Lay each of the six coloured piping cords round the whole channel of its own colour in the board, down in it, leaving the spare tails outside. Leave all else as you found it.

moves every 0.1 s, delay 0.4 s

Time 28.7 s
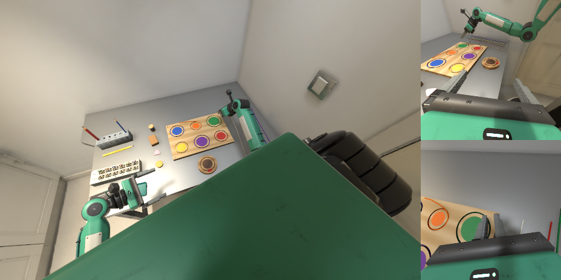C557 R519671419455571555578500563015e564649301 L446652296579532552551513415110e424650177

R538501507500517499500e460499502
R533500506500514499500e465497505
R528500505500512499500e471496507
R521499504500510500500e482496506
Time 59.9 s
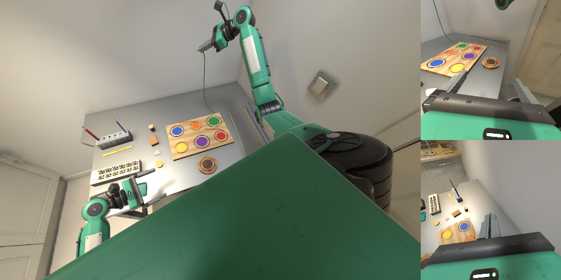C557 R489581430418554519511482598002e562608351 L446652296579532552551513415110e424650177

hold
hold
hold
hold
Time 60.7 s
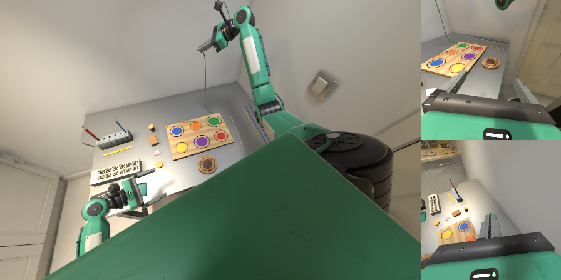C557 R489581430418554519511482598002e562608351 L446652296579532552551513415110e424650177

hold
hold
hold
hold
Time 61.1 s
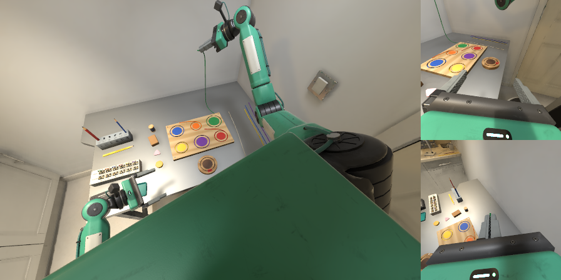C557 R489581430418554519511482598002e562608351 L446652296579532552551513415110e424650177

hold
hold
hold
hold
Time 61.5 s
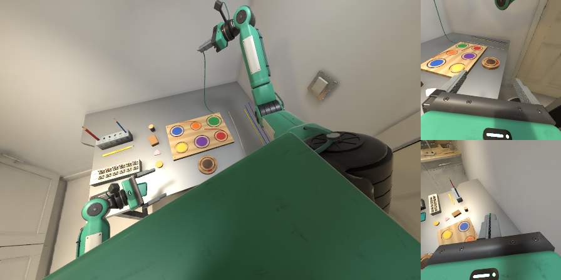C557 R489581430418554519511482598002e562608351 L446652296579532552551513415110e424650177

hold
hold
hold
hold
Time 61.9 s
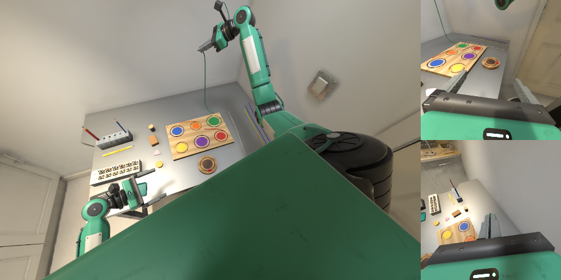C557 R489581430418554519511482598002e562608351 L446652296579532552551513415110e424650177

hold
hold
hold
hold
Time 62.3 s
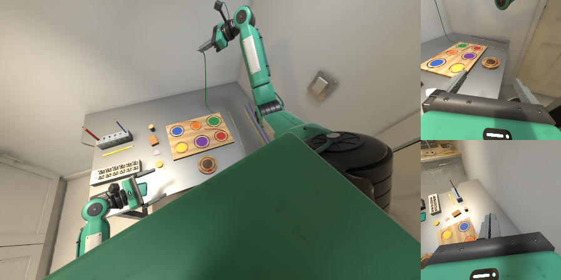C557 R489581430418554519511482598002e562608351 L446652296579532552551513415110e424650177

hold
hold
R503496497
R507492495
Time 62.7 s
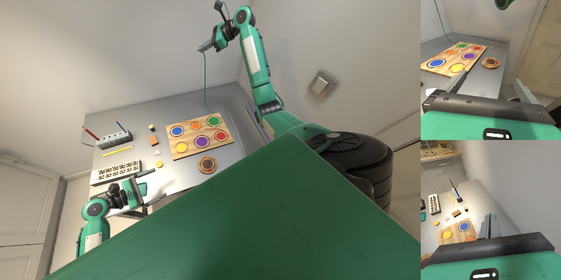C557 R489581430418554519511482598002e562608351 L446652296579532552551513415110e424650177

R511489493
R514487491
R516487491
R516488491
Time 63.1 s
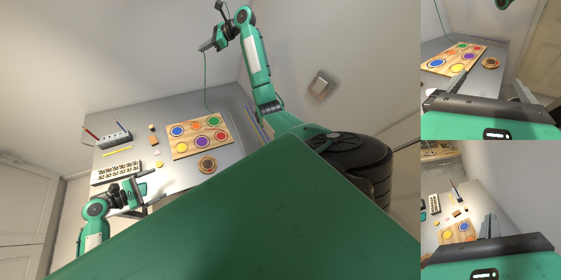C557 R490580429418554519511482598002e562608351 L446652296579532552551513415110e424650177

R515490491
R514492491
R512494492
R510496492
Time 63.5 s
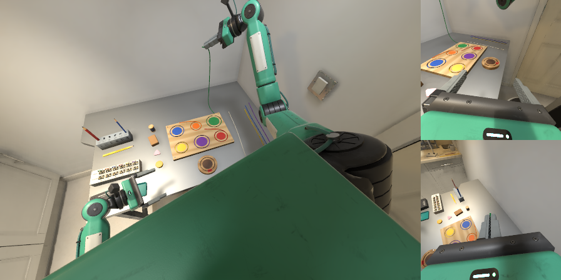C557 R496576426418554519511482598002e566608351 L446652296579532552551513415110e424650177

R505495490
R501494487
R499494485
R499494483
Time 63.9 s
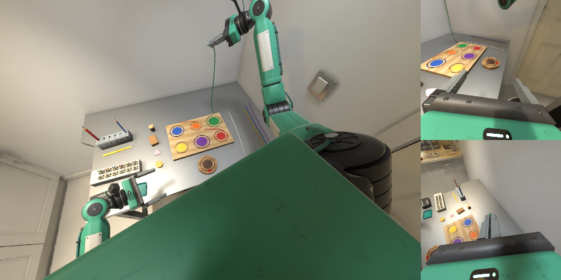C557 R502573423418554519511482598002e570608351 L446652296579532552551513415110e424650177

R499496482
R499499482
R499500482
R498499483
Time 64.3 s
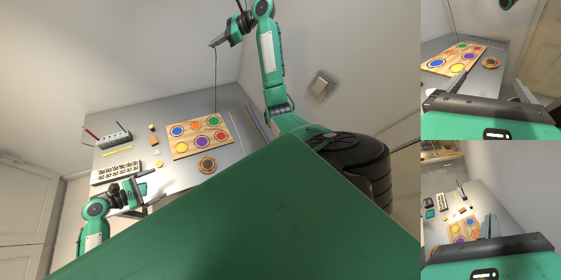C557 R502571419418554519511482598002e571609349 L446652296579532552551513415110e424650177

R498500483
R499501484
R500505489
R500508494
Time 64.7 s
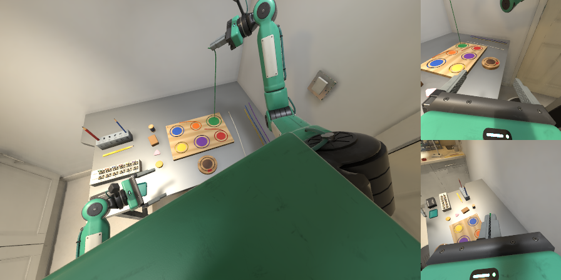C557 R502571411418554519511482598002e573612347 L446652296579532552551513415110e424650177

R499506497
R499502498
hold
hold
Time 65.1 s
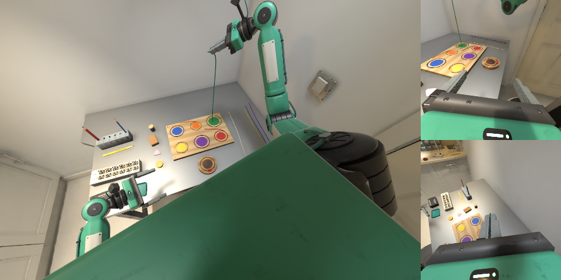C557 R502573407418554519511482598002e574614345 L446652296579532552551513415110e424650177

hold
R500498498
R500497499
R500496499
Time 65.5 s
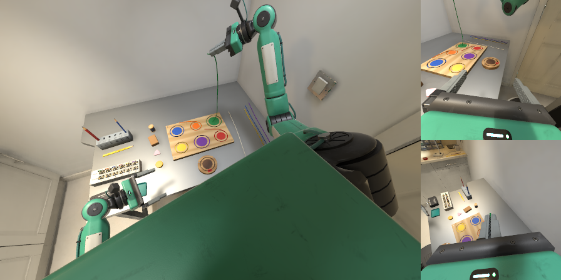C557 R501574407418554519511482598002e574616344 L446652296579532552551513415110e424650177

hold
R500497498
R500497498
hold
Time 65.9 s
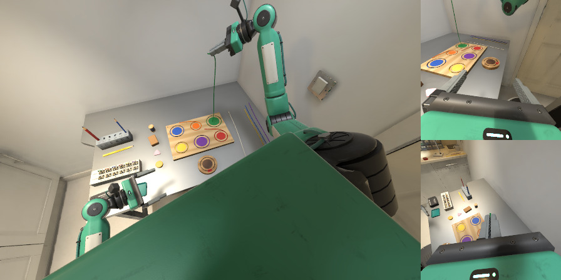C557 R501574407418554519511482598002e574615344 L446652296579532552551513415110e424650177

hold
R500498498
R500496498
R500495499
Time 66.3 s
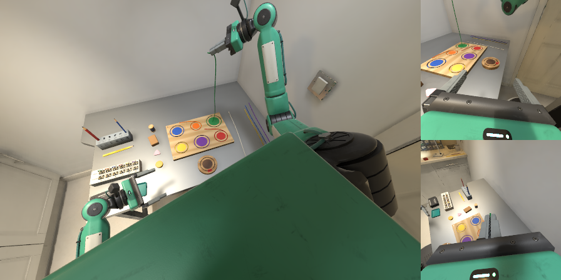C557 R501573407418554519511482598002e574615344 L446652296579532552551513415110e424650177

R500493499
R500491498
R503493496
R507497493
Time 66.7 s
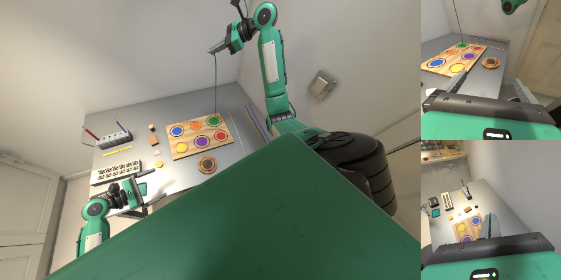C557 R502572407418554519511482598002e574614345 L446652296579532552551513415110e424650177

R510499492
R510499492
R509498492
R509499492
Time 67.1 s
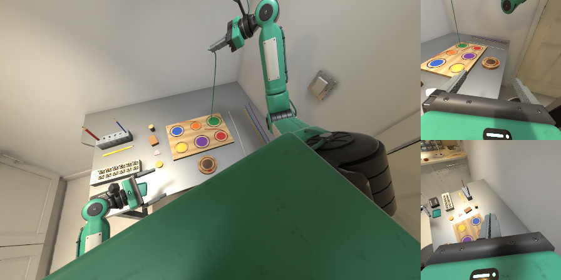C557 R502570406418554519511482598002e574613346 L446652296579532552551513415110e424650177

R509499492
R509499493
R509499493
R508500495
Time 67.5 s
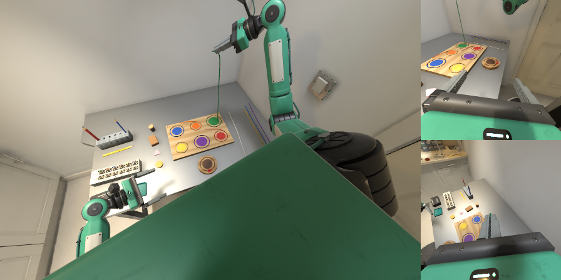C557 R507570403418554519511482598002e578614343 L446652296579532552551513415110e424650177

R502503506
R495508519
R493511528
R496511531
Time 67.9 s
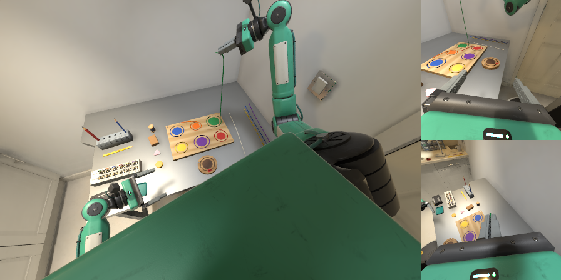C557 R510570401418554519511482598002e580615342 L446652296579532552551513415110e424650177

R500510531
R504508532
R507507532
R508506530
